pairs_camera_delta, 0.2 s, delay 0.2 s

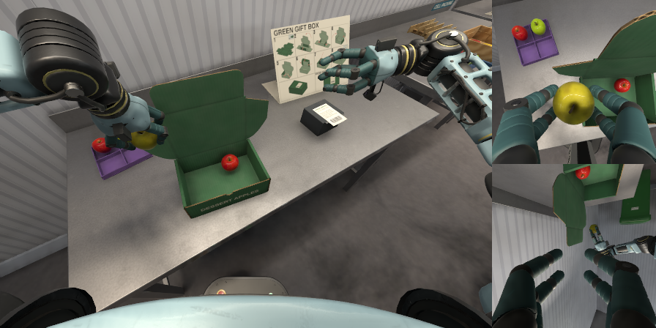R 191 -209 434, -98 12 17, 0 80 -60, 30, tips 19 -24 131, 19 23 131, -19 23 131, -19 -23 131. L -229 -63 417, -14 24 96, 95 -23 20, 42, tips 18 29 131, 19 -29 131, -19 -30 131, -19 30 131. Base. Head 0 54. Camera 560, 0 -59 -81

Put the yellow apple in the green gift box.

R: position x=+0 y=+0 z=+0 grip=+1 thumb thumb_x=+0 thumb_y=+0 thumb_z=+0 index index_x=+0 index_y=+0 index_z=+0 middle middle_x=+0 middle_y=+0 middle_z=+0 ring ring_x=+0 ring_y=+0 ring_z=+0 | L: position x=+79 y=+46 z=+109 rotation rx=+2.5 ry=-1.2 rz=-2.3 grip=-15 thumb thumb_x=+0 thumb_y=-11 thumb_z=-3 index index_x=+0 index_y=+20 index_z=-5 middle middle_x=+0 middle_y=+20 middle_z=-5 ring ring_x=+0 ring_y=-20 ring_z=-5 | base forward=+0 left=+0 turn_left=+0.0
